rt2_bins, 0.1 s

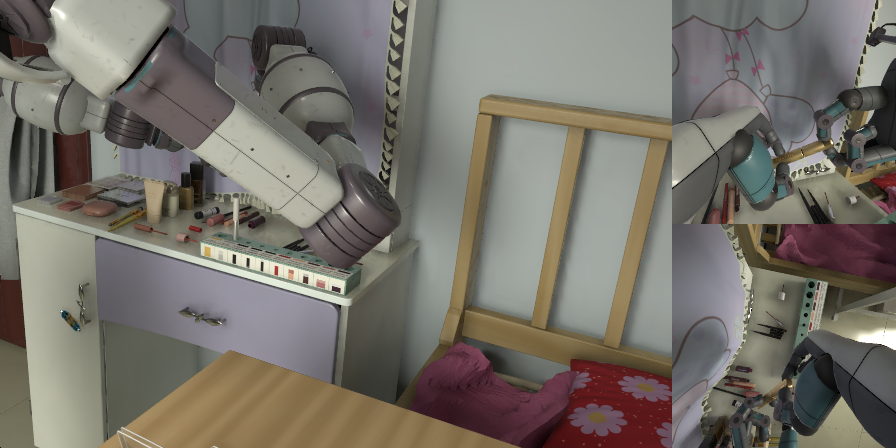R 675 -43 213, 28 76 -59, -15 -57 -81, 3, tips 24 40 133, 28 71 135, 9 55 79. L 705 5 169, 27 -73 -63, -93 -3 -36, 3, tips 24 -41 133, 27 -73 135, 9 -56 79. Base. Camera -440 -879 551, 82 46 -33, 51 -86 8

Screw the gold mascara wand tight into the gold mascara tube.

0 128 128 128 131 135 123 255 128 128 128 128 128 128 128 128 128 128 128 128 128 128 128 255 128 128 128 128 128 128 128 128 128 128 128 128
